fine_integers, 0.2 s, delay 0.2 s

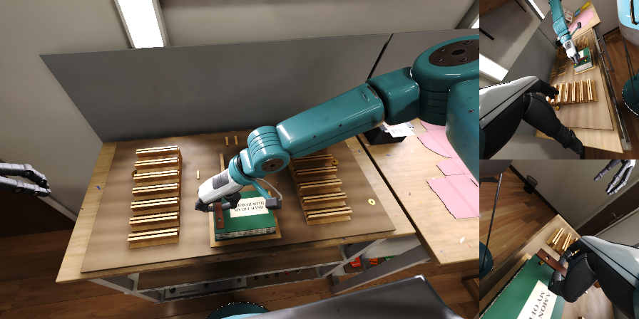R 374 -13 883, 1 1 -100, 10 100 1, 5, tips 18 33 106, 19 60 108, 6 45 63. L 361 330 1055, 0 0 -100, -49 87 0, 96, tips 15 12 123, 21 -106 124, 4 -106 125. Base. Head -12 52. Camera 132 -15 1383, 60 -13 -79, -20 -98 0
37430,-1254,88285,1495,31307,150,466,1786,3263,10606,1898,5993,10774,626,4467,6306,36121,33032,105516,-8005,30359,-1,9600,1523,1199,12310,2117,-10568,12423,411,-10621,12529,0,0,0,-2063,9068

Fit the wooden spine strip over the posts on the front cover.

37538,-1256,87067,1904,31269,283,0,1846,3970,10274,2014,5114,10347,628,4474,6304,36124,33025,105518,-8006,30359,2,9600,1523,1199,12310,2117,-10568,12423,411,-10622,12529,-1,10,0,-2081,9062
